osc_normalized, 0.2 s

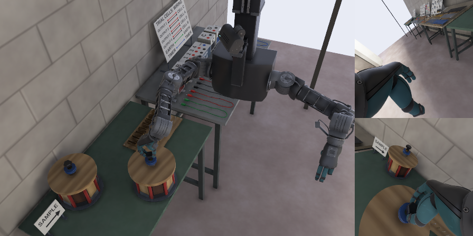R 697 -256 240, 0 12 -99, 1 -99 -12, 29, tips 15 25 124, 24 68 125, 6 69 125, -10 41 58. L 547 488 283, -3 2 -100, -100 4 3, 71, tips 15 -4 124, 24 -90 125, 6 -89 125, -10 -41 66. Base. Camera 1488 307 1434, -63 -32 -71, -39 92 -6

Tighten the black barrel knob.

[-0.005, -0.001, 0.000, 0.004, 0.001, -0.045, 0.71, 0.000, 0.000, 0.000, 0.000, 0.000, 0.000, 0.000, 0.000, 0.000, 0.000, 0.000, 0.000, 0.000, 0.000, 0.000, 0.000, 0.000, 0.000, -0.47, 0.000, 0.000, 0.000, 0.000, 0.000, 0.000, 0.000, 0.000, 0.000, 0.000, 0.000, 0.000, 0.000, 0.000, 0.000]
